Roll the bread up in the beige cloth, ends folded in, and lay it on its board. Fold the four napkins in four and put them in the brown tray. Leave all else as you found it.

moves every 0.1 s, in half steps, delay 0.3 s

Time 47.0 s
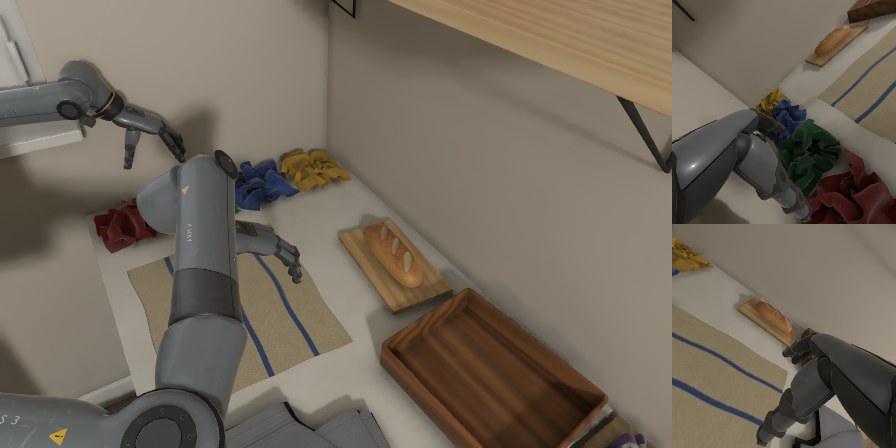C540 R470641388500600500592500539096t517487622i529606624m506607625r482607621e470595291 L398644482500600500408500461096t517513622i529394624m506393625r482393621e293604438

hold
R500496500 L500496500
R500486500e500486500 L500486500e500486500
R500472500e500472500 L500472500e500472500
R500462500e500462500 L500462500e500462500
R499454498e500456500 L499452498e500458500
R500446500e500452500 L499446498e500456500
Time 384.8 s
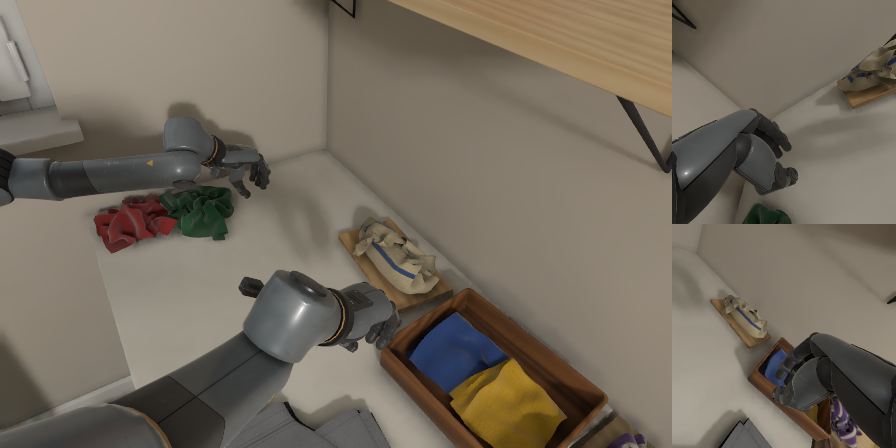C540 R512635352510599509570486570010t517534624i525560625m506560625r486561621e461545258 L456654467512598513431517429025t517474623i525432624m506432625r486432621e348618422

L461540479498508501500
L467544483500508500500
L475550487500506500500
L483550491
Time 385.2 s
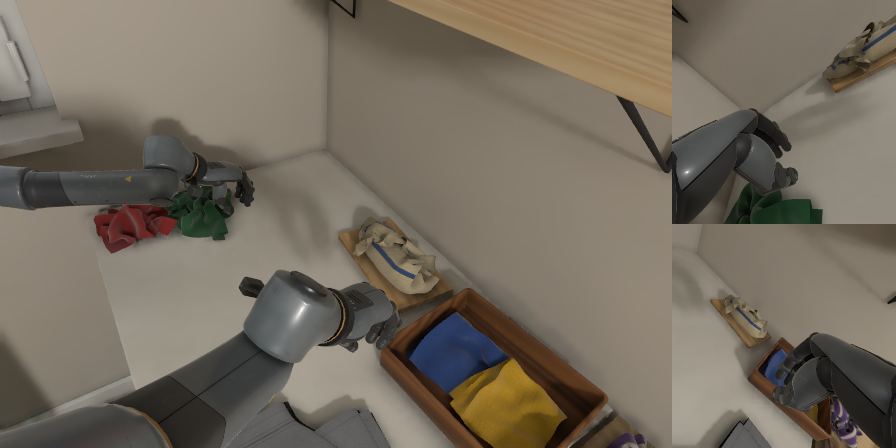C540 R512635352510599509570486570010t517534624i525560625m506560625r486561621e461545258 L447662461512599511427516433025t517474623i525432624m506432625r486432621e337618418

L492532496
hold
hold
hold
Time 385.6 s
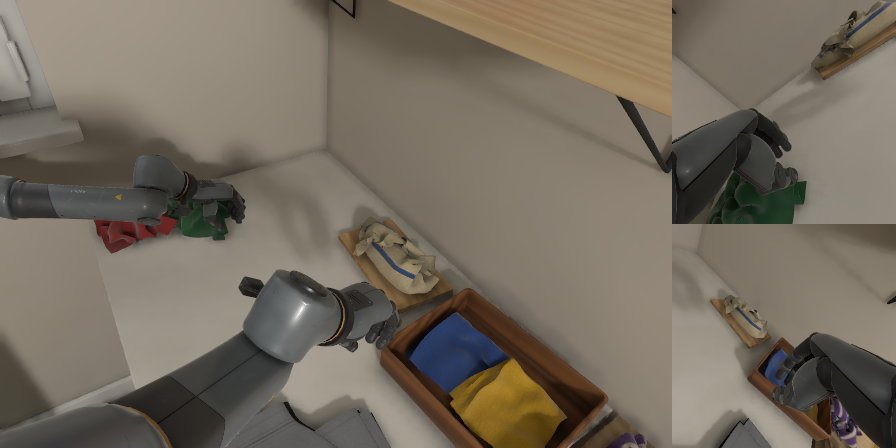C540 R512635352510599509570486570010t517534624i525560625m506560625r486561621e461545258 L442673459512599510425516436025t517474623i525432624m506432625r486432621e332618415

hold
hold
L500496500
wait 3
L500518503
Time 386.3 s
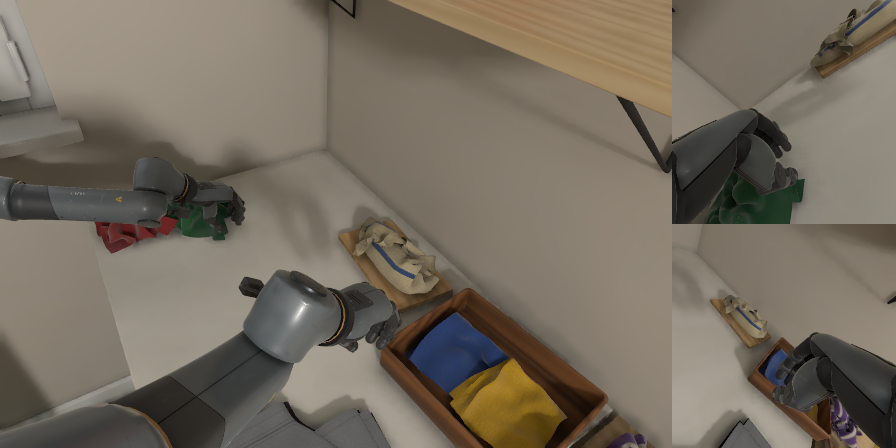C540 R512635352510599509570486570010t517534624i525560625m506560625r486561621e461545258 L442673459512599510425516436025t517474623i525432624m506432625r486432621e332618414

L498534504
L498526501e504502502
L500508500
hold
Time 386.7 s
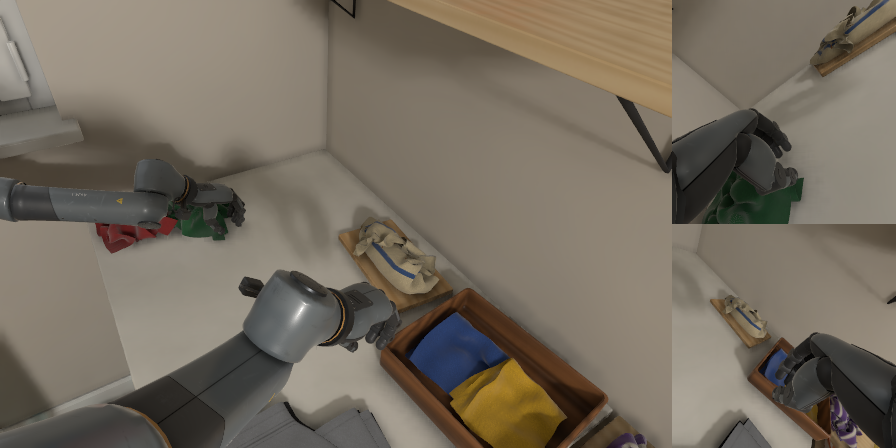C540 R512635352510599509570486570010t517534624i525560625m506560625r486561621e461545258 L442675459512599510425516436025t517474623i525432624m506432625r486432621e332618414

hold
hold
L500502500
L500504500
L500504500
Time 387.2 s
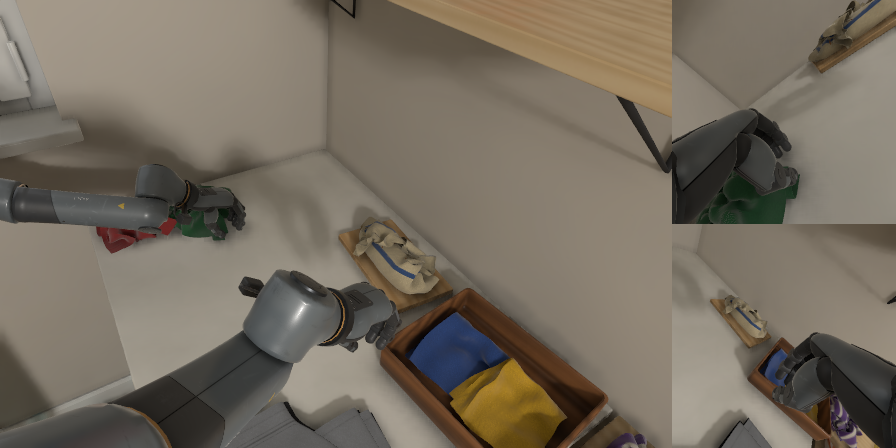C540 R512635352510599509570486570010t517534624i525560625m506560625r486561621e461545258 L442677459512599510425516436025t517474623i525432624m506432625r486432621e333619414

L500502500
L500502500
L500502500
L500504500
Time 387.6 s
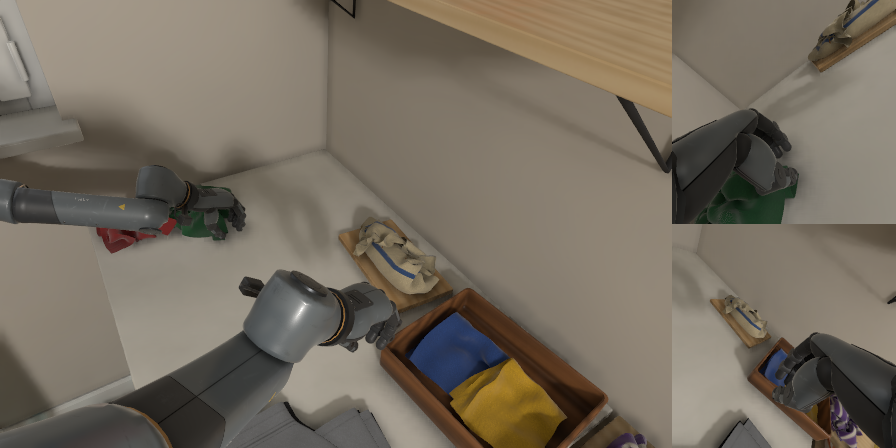C540 R512635352510599509570486570010t517534624i525560625m506560625r486561621e461545258 L442678459512599510425516436025t517474623i525432624m506432625r486432621e333619414

L504504499
L518504491500502500500
L534504482500504500500
L542502476500506500500
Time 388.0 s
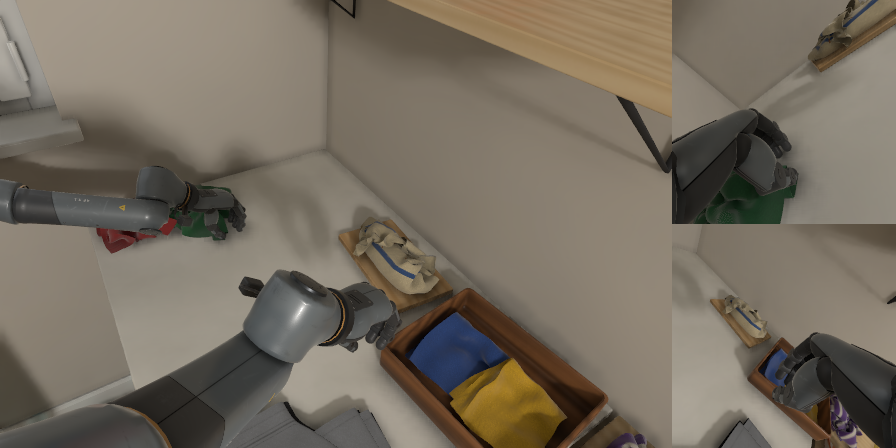C540 R512635352510599509570486570010t517534624i525560625m506560625r486561621e461545258 L442678459512599510425516436026t517474623i525432624m506432625r486432621e333619414

L543502474500506503500
L542502476501506502500t501501501
L542502476500506500500
L540502477500506500500
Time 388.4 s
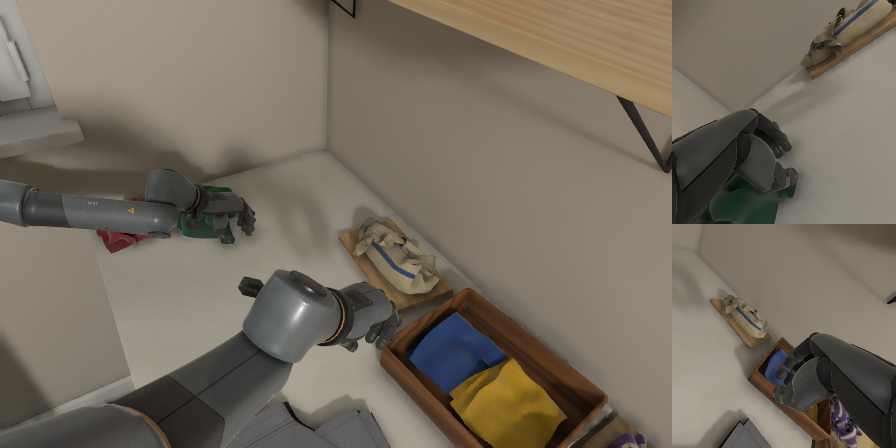C540 R512635352510599509570486570010t517534624i525560625m506560625r486561621e461545258 L449678455512599510423516439025t516474623i525432624m506432625r486432621e338620414

L542502476500506500500t501501500
L541502474500504500500
R500500500 L541502474500504500500
L539500472500506500500t501501500
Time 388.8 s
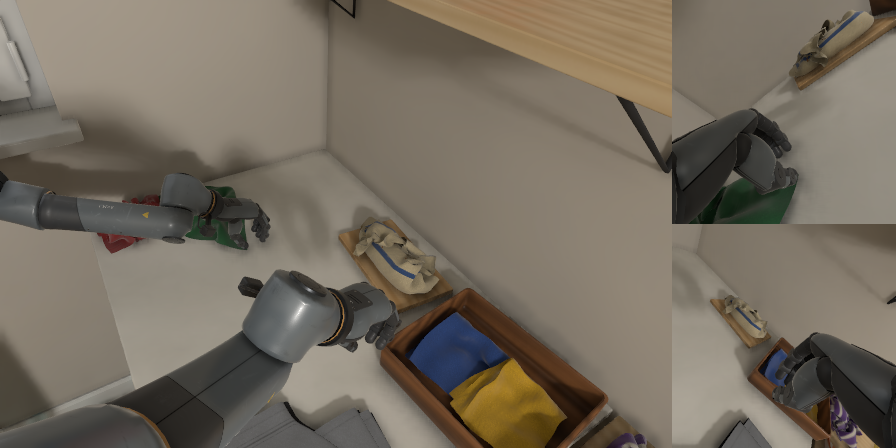C540 R511635352510599509570486570010t517534624i525560625m506560625r486561621e461545258 L458678450512599509420515442026t516474624i525432624m506432625r486432621e345621414

L538500471499508498500
L537500472499506498500
L537502472500506500500t501500500
L537500469500508500500
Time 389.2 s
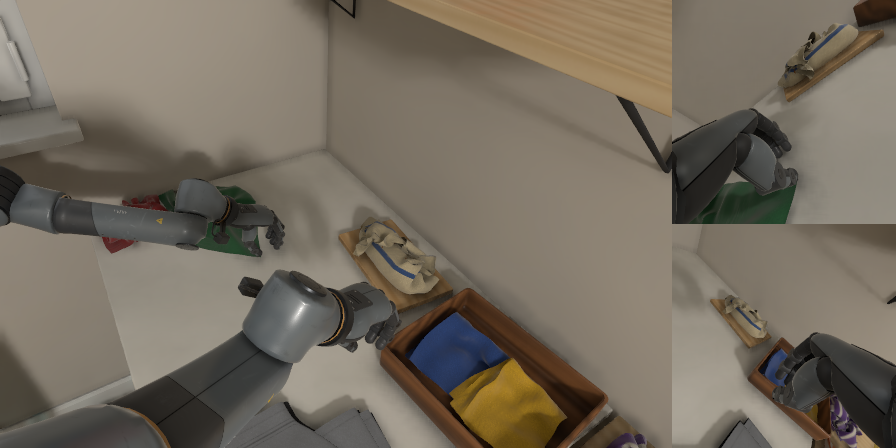C540 R511635352510599509570486570010t517534624i525560625m506560625r486561621e461545258 L467678444512599509417515446026t517475624i525432624m506432625r486432621e353621413

L537500469502508499500
L538500471502506499500
L537500469500506500500t499500500
L535500470500506500500
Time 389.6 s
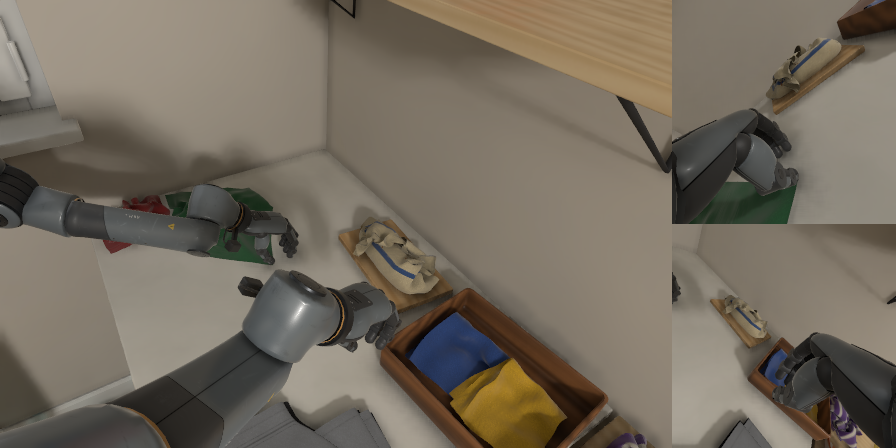C540 R511635352510599509570486570010t517534624i525560625m506560625r486561621e461545258 L475678438513599508415515450026t518475624i525432624m506432625r486432621e359621412

L537500469499506498500
L537500469499506498500
L534500472500506500500
L521500484500504500500t501500500
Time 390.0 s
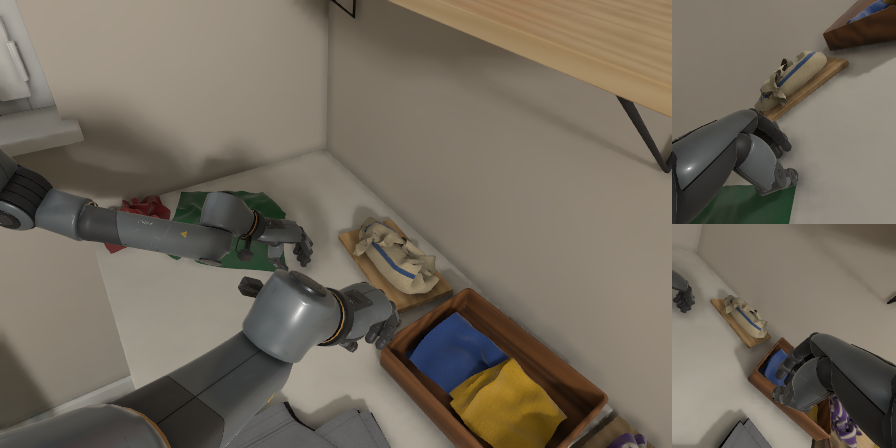C540 R512635352510599509570486570010t517534624i525560625m506560625r486561621e461545258 L483678431513599507412515454026t516475624i525432624m506432625r486432621e366621410

L506500495
hold
hold
R495512526498498501500 L498480501e493498518
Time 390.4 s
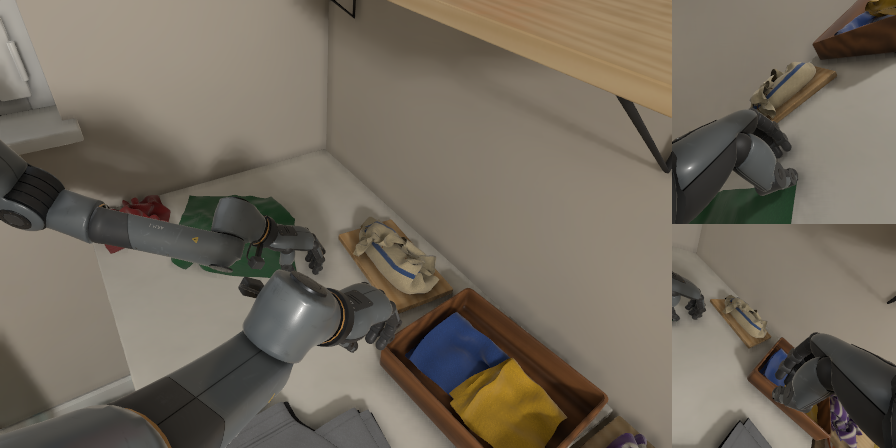C540 R512635352510599509570486570010t517534624i525560625m506560625r486561621e461545258 L489678426513599507411515457026t517475624i525432624m506432625r486432621e373619409

R490524550498494504500 L497462502e487496533
R487530563496492505500 L491462504e483498528
R485528562495492504500 L483470508i500499500m500501500r500501500e479500516
R482526559497494502500 L474474509500502503500t500496499i500501500m500502499r500503500e476502511
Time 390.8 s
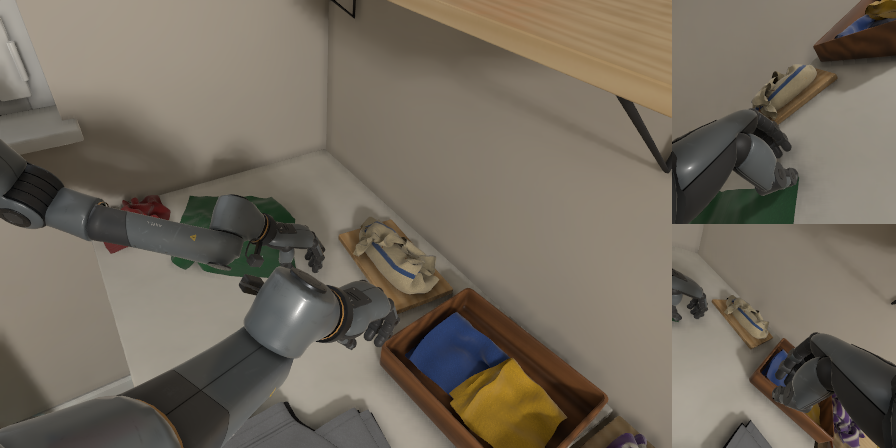C540 R511637355509599509570487571010t517534624i525560625m506560625r486561621e461546260 L489675426514599507411515457026t517475623i525432624m506432625r486432621e372619410

R481526557498496501500 L467478510t500498500m500501500r500501500e471502512
R479526559498496501500 L461486512498502504500t500497500i500501500m500501500
R478526557 L459490516t500493498i500503499m500502499r500501500
R477526558498498501500 L458490517t499500500i500500501m500501500r500501500
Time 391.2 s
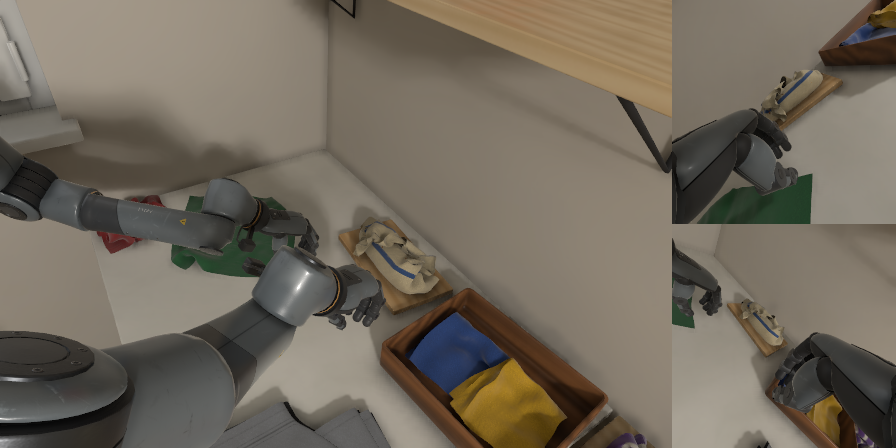C540 R507643368506600506566491575010t517534624i525560625m506560625r486561621e467549271 L484669428513599506411514458024t517473623i525432624m506433624r486434621e368619414

R477524558498498501500 L457490516498500504500t500496499i500503499m500502499
R477522558498496501500e504518555 L458490514t500503501i500500501m500500501
R477524558e502518559 L458490514498502504500t500499500i500502500r500501500
R477524558498498501500 L457490516t501494499i500504499m500502500
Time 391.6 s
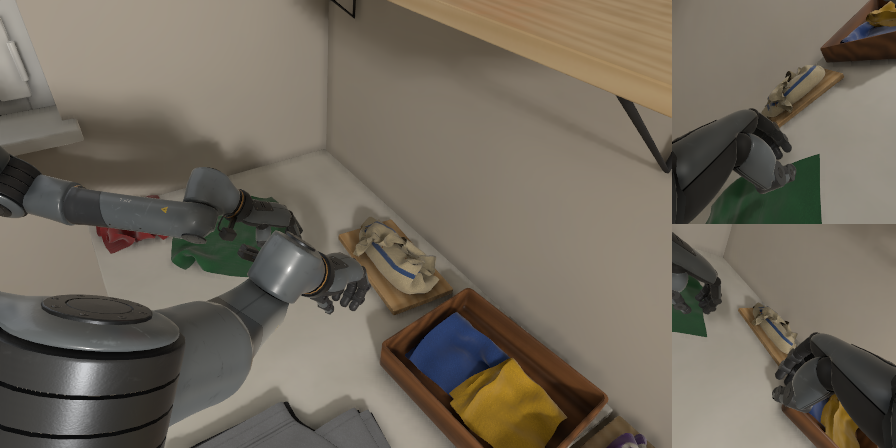C540 R502649381504600505564493576010t517534624i525560625m506560625r486561621e469555282 L475666431511599505410513458019t517469623i525434625m506435624r486435621e359620417

R477526555498498501500 L457492516498500504500t500501501i500501500m500501500r500502500
R475524557498496501500 L458492514t500497499i500503499m500502499
R475524557 L458494512500500503500t499503501i500500501m500501500
R475524557500498500500 L457500510498502504500t500499500r500501500
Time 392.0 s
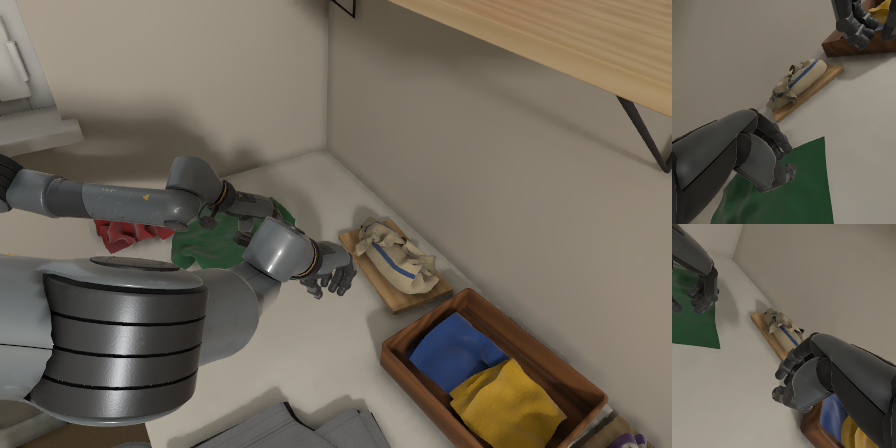C540 R497654394503600504563495577010t517534624i525560625m506560625r486561621e469559295 L466664435509600504409510459014t517467622i525437624m506436624r486435621e351619420

R472524556500498500500e484522555 L456506508t500495499i500502500m500502500r500501500
R472524556 L458510504500500503500t500501500i500501500m500501500
R472522556500500500500 L458514502500500503500t500496499i500504499m500502499r500501500
R468522554 L458518502498500504500t500503501i500500501m500501500r500501500
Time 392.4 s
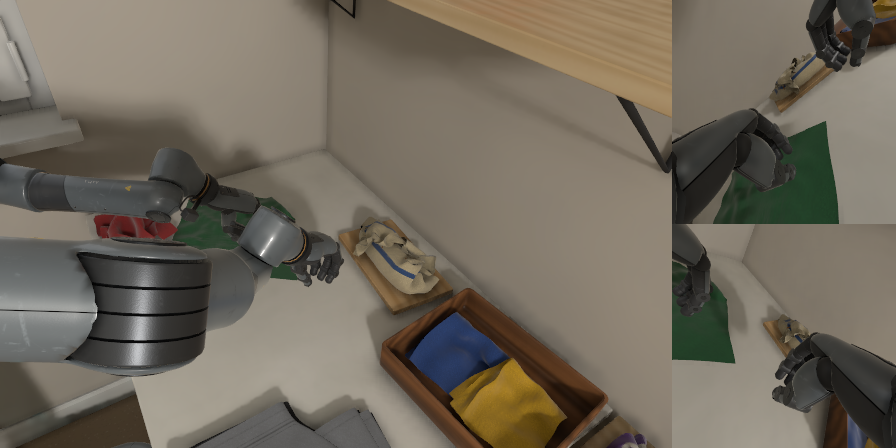C540 R492660406502600503561496579010t517534624i525560625m506560625r486561621e467565307 L456663437506600503409507459014t517468623i525438625m506437624r486437621e342618421

R470522553500500500500 L459520499t500499500i500501500r500502500
R470526550 L460522500500500503500t500502501i500499500r500501500
R472528549e463526554 L463522501500500503500t500499500i500502499r500501500
R477532543500500500500 L467524500t501495499i500504499m500501500
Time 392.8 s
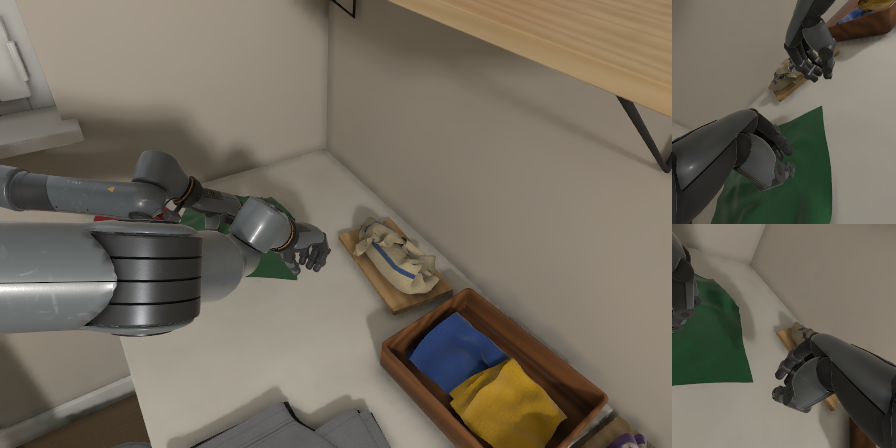C540 R485666420502600502561497579010t517534624i525560625m506560625r486561621e460572321 L446668437504600502409505459010t517466623i525440625m506439624r486438621e332616420

R481534535 L473526498498500501500t500501500i500500501m500499500
R489524518 L484518499t500497500i500501500m500501500
Lt499503501i500498500
hold
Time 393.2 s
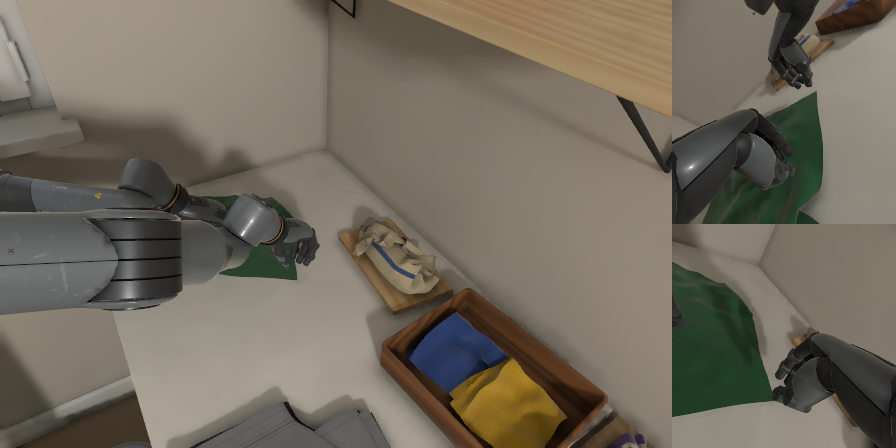C540 R479673429501600502561498579010t517534624i525560625m506560625r486561621e452578332 L439673437503600501409503459007t517464622i524442624m506439624r486439621e326615418

hold
hold
R497508500 L502508496
R496518501 L504518492
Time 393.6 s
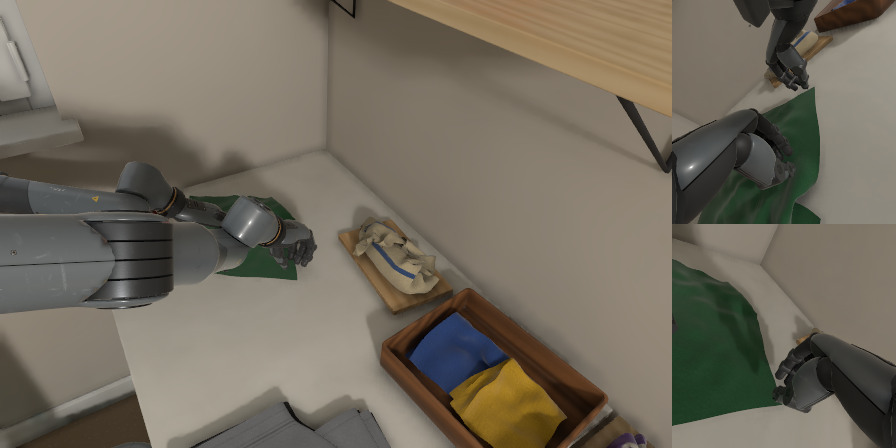C540 R479673430501600502561497579010t517534624i525560625m506560625r486561621e450579333 L438674437503600501409503459009t517466623i525441624m506440624r486439621e326615418

R494522499 L504522492
R497518500 L504518492
R497512500 L502512493
hold
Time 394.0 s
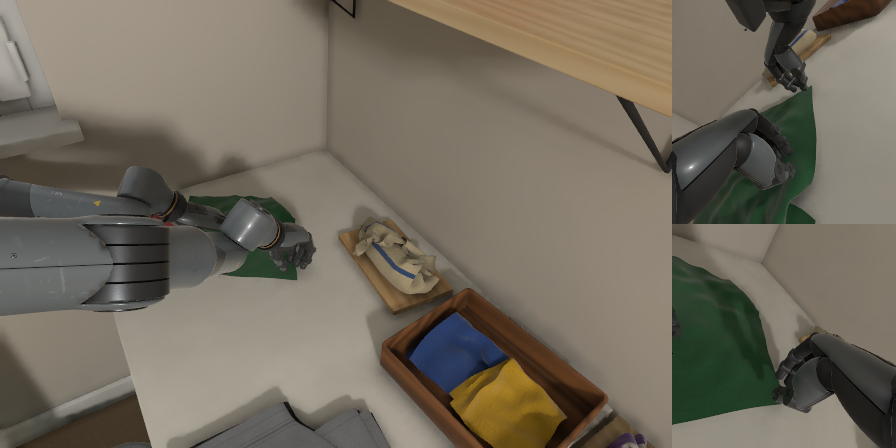C540 R478676430501600502561497579010t517534624i525560625m506560625r486561621e449581333 L439676436503600501409503459010t517467623i525440624m506440624r486439621e327616417

hold
hold
R500500500
R500502500 L500502500
R500504500 L500504500
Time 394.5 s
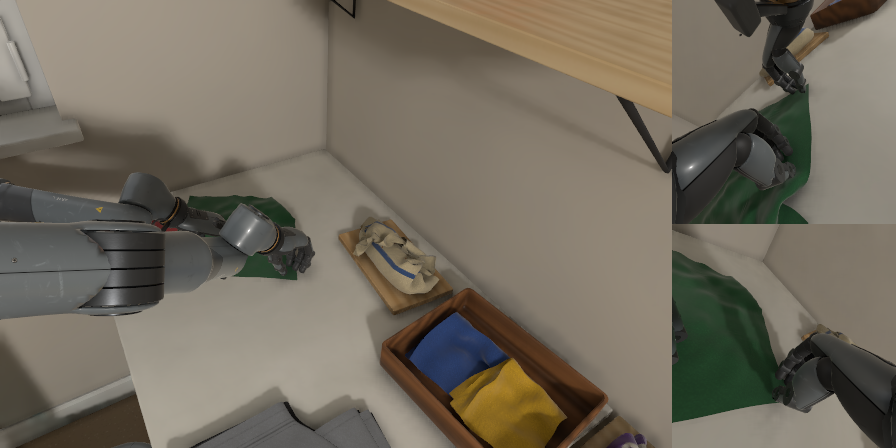C540 R478678430501600502561497579010t517534624i525560625m506560625r486561621e447583334 L439678435503600501409503459010t517467623i525440624m506440624r486439621e328616416

R500504500 L500504500
R500504500
R500504500 L500502500
R500504500 L500504500
R500504500
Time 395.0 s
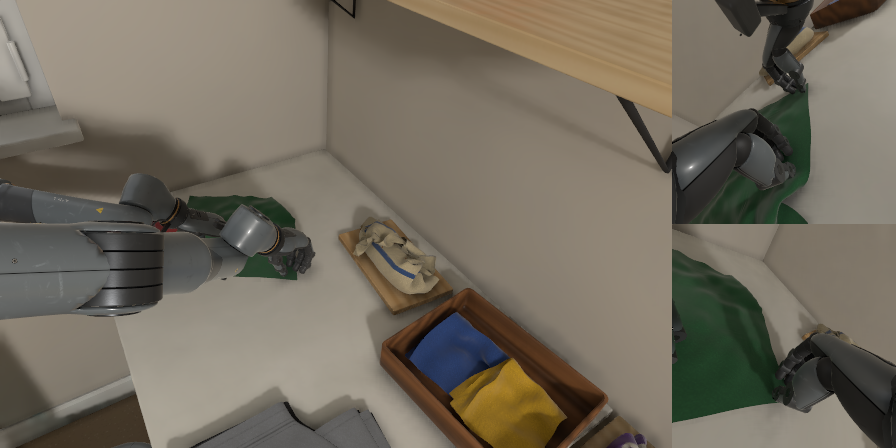C540 R478679430501600502561497579010t517534624i525560625m506560625r486561621e446584334 L439679435503600501409503459010t517467623i525440624m506440624r486439621e328616416

R505504496500498500500 L504504492500498500500
R514504489500496500500 L514502479t501500500
R521504481499494498500 L521502469500496500500
R523504480500494500500t500499500 L526502465
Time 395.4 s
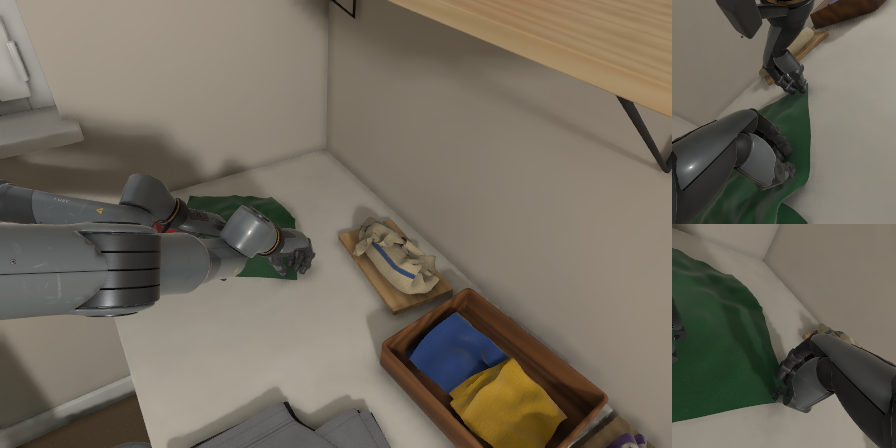C540 R478679430501600503561497579010t516534624i525560625m506560625r486561621e446584334 L439679435503600501409503459010t516466623i525440624m506440624r486439621e328616416

R523504480500494500500 L525502463500496500500t501501501
R524504482498494501500t500498500 L522504466
R524504482498492501500 L522504466498496501500
R525504481499492498500 L522504466
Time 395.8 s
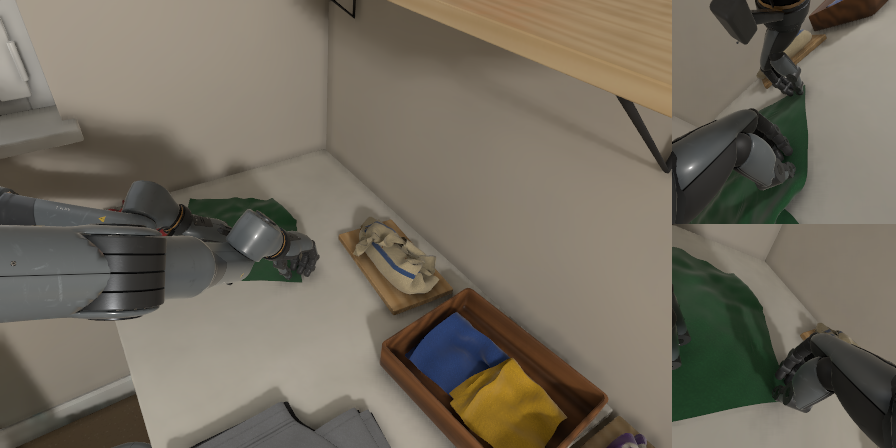C540 R481679427502600502558497582009t517535623i525560625m506560625r486561621e448584332 L443679430503600501410503457010t517466623i525440624m506440624r486439621e331619412

R525502481499494498500t499497501 L525504466501496502500
R524504482500494500500 L525504466t501501500
R524504482500492500500 L523504465500496500500
R523504480500492500500 L522504466
